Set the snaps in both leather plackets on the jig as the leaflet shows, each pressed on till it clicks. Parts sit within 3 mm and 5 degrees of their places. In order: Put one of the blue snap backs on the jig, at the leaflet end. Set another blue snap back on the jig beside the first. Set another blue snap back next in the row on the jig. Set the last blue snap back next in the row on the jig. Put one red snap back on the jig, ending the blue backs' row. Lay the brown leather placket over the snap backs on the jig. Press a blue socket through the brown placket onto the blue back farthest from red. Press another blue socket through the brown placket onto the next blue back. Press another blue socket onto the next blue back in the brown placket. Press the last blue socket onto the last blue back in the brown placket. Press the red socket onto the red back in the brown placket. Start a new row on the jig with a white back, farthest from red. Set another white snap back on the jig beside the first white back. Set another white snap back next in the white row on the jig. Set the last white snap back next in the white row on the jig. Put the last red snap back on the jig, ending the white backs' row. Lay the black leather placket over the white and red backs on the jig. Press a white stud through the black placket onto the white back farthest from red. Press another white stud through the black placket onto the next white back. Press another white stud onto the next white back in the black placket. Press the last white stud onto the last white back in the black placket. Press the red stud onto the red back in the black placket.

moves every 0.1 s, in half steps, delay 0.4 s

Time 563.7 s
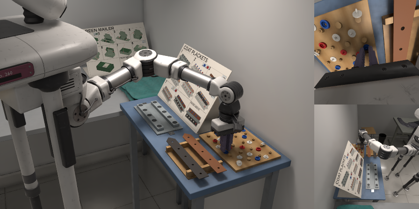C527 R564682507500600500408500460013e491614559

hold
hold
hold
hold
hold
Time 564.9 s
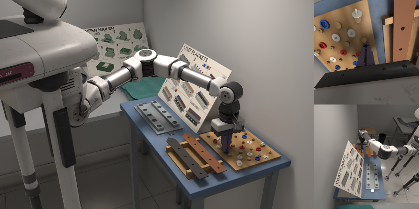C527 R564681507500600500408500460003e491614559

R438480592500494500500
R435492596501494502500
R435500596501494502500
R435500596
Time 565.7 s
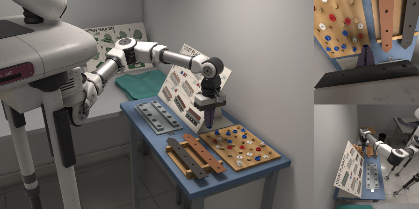C527 R547667531500600500410500456003e464607575

R435502596499496503500
R435502596501494502500
R435500596502494499500
R435500596500494500500
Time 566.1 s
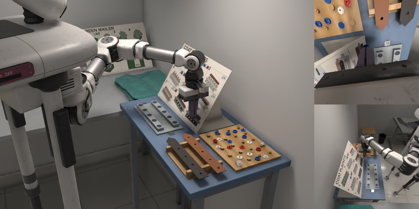C527 R534667551501600500412501453003e446607581

R434500597500496500500
R435500596501496502500
R435500596503496501500
R435502596500494500500
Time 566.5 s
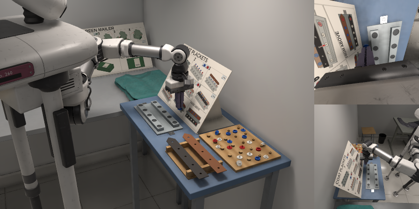C527 R521667570500600500413500450003e429609583

R435508596500494500500
R441516590
R459528562503498501500
R478538533
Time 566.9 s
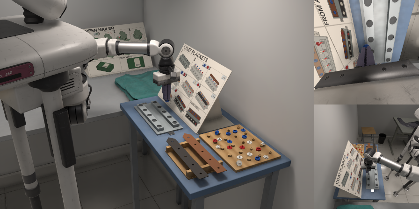C527 R508667589500600500415500447003e416611582

R494530509500498500500
R499518503
hold
hold
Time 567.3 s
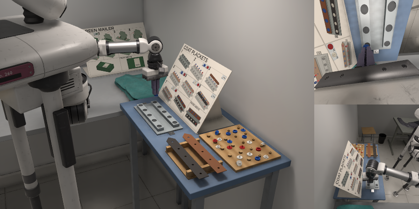C527 R498670604500600500416500445003e410613582

hold
hold
hold
R501506497
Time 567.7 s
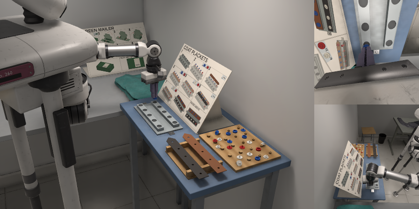C527 R497674605500600500417500444003e409615582

R500512496
R499518498
R500518500
R500514500
R500512500
R498508501
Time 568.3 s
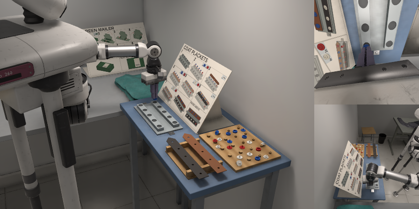C527 R497676604500600500417500445003e409616582

R500508500
R500508500
R500508500
R500506500
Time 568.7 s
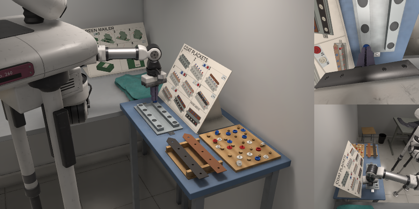C527 R497679604500600500417500445003e409617582

hold
hold
R500504500
R500502500500500500510
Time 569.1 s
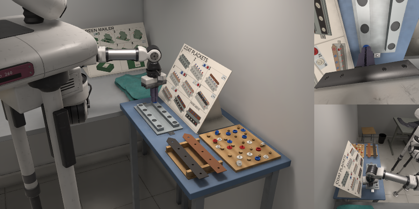C527 R497680604500600500417500444003e409618583

hold
hold
hold
R500500500
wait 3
R500488500
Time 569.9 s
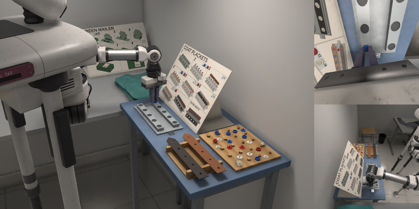C527 R497680604500600500417500444013e409618583

R502474496
R509454485
R519448467500502500500
R538456440
R552476417500504500500
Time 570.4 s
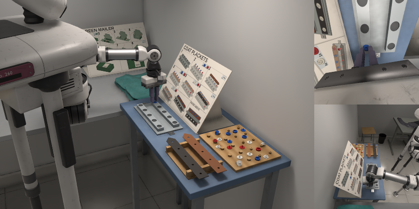C527 R497677604500600500417500444013e409617582

R559490403
R559498403500504500500
R559500403500504500500
R559500403498504501500
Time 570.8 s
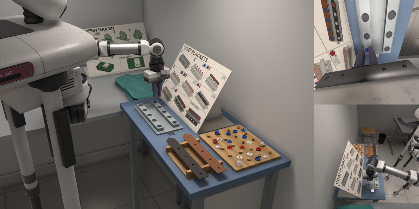C527 R504669594500600500416500446013e414612582

R559500403498504501500
R559500403
R559500403500504500500
R559500403500504500500
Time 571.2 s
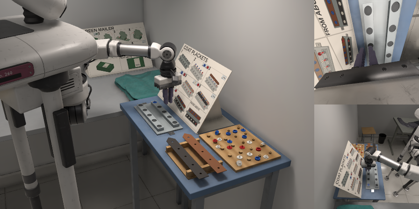C527 R515669574500600500415500448013e425609583

R559500403499504498500
R560500405499504498500
R561500406
R566500410500504500500
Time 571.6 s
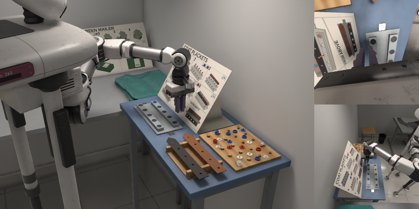C527 R527669555499600500413500450013e441608582

R576500418500504500500
R588498430500504500500
R600500448499504498500
R606502466499504498500
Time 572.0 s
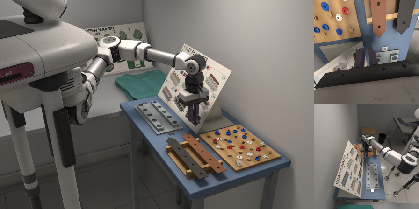C527 R540669536500600500412500452013e459607577

R605518478499504498500
R594534483
R558548491
R525548498
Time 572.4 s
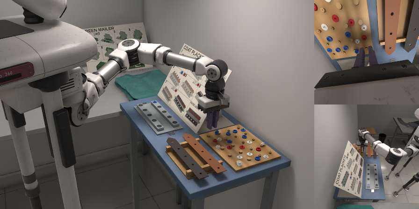C527 R559669525500600500411499455013e479608567

R504534502
R499518503
hold
hold
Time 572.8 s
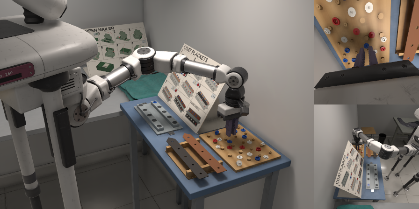C527 R571677522499600500410499456013e490614560

hold
hold
hold
R500504500
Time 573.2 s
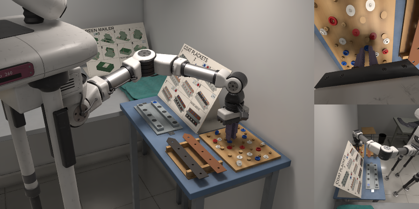C527 R571679522500600500410500456013e489615561

R498508501
R498512501
R501510502
R500508500
R500506500
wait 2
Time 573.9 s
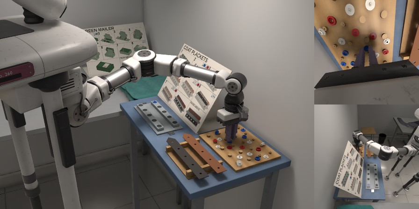C527 R571681523500600500410500456013e489616561

R500500500500500500487
hold
hold
hold
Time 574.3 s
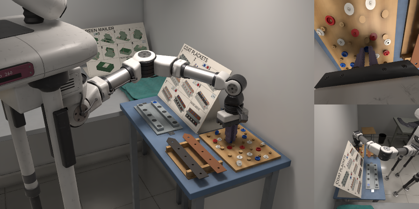C527 R571682523500600500410500456013e489616561

hold
hold
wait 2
R500486500
R497470499
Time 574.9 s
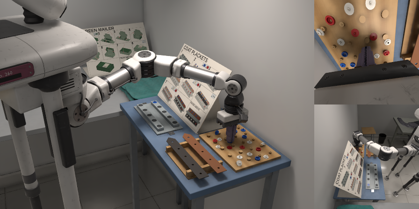C527 R571682523500600500410500456003e489616561

R483448504
R464438506
R430450513
R401472520
R387490534
R390498546499498503500
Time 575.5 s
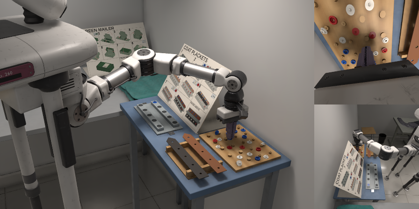C527 R569675523500600500410500456003e486611563

R402502565
R413502579
R421502593501498502500
R429502597
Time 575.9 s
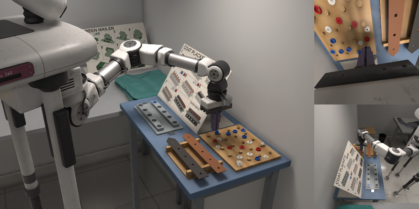C527 R553669527501600500410501456003e474608570

R434500601500498500500
R437500602
R437500602500498500500
R436500600
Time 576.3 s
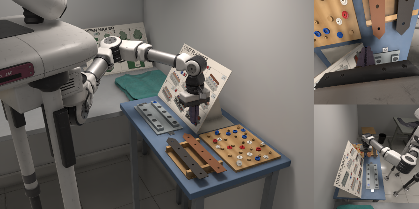C527 R533669544500600500411500454003e448607580

R436500600
R436502600501498502500
R436506600
R439514594500498500500
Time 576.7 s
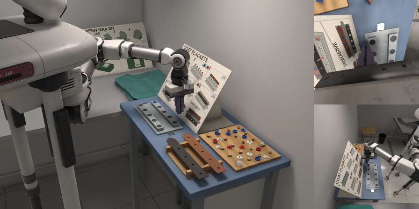C527 R521669564500600500412500453003e430609583

R457526567
R477536538
R494530513
R498516504
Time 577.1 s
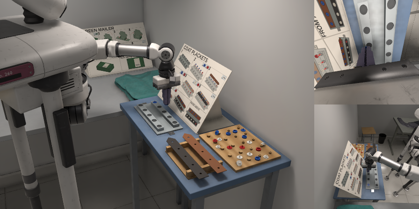C527 R508670584500600500412499453003e416611583

R500504500
R502502499
R502502499
hold
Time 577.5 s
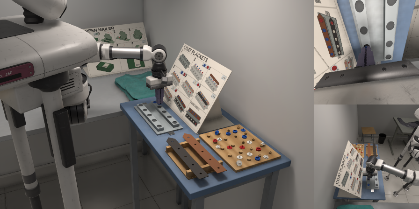C527 R503676591500600499412500452003e413614583

hold
R500506500
R502512499
R502514499
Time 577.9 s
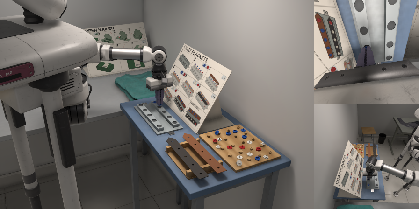C527 R503676591500600499412500452003e413615583

R500512500
R500510500
R500508500
R500508500
R500512500
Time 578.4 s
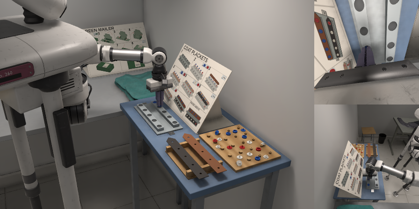C527 R503678591500600499412500452003e413616583

hold
hold
R500504500
R500502500500500500510
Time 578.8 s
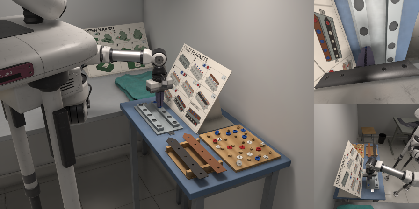C527 R503679591500600500412500452003e413616583

hold
hold
hold
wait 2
R500498500
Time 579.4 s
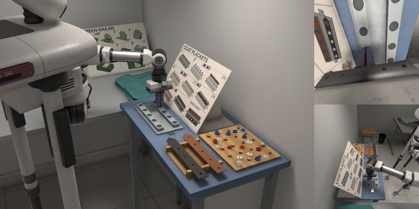C527 R503680591500600500412500452004e413616583

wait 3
R500488500
R502472496502498499500
R513454483503490493500
R524448463503480486500e495484496
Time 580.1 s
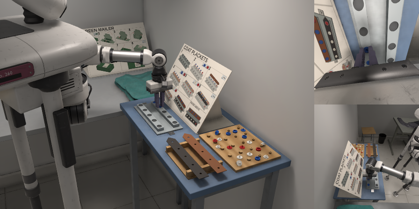C527 R503680591500600500412500452013e413616583

R540458439504466476500
R549478421504454469500
R557492411502448466500
R559498410498448463500
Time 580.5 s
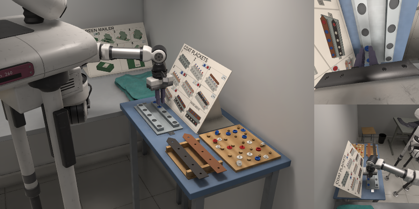C527 R506672588505600501416505447013e413613582

R559500410494450461500
R559502410493450459500e521518508
R559502410490452459500e533524510
R559502410488454458500e547530510
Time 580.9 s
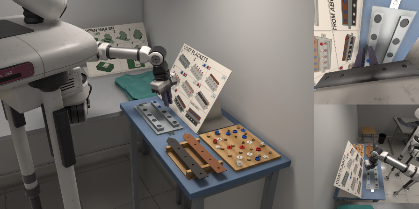C527 R516669572525596509441523423013e413612582

R557500411483454459500e555536512
R558500413482456457500e571550512
R564502421479458456500
R570502432478460455500
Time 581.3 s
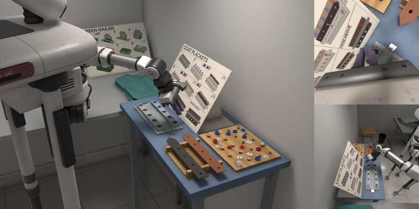C527 R528669554548586516477530407013e419616584

R583504455475462454500
R587506476474466455500
R567520493481476467500
R538532500490488480500
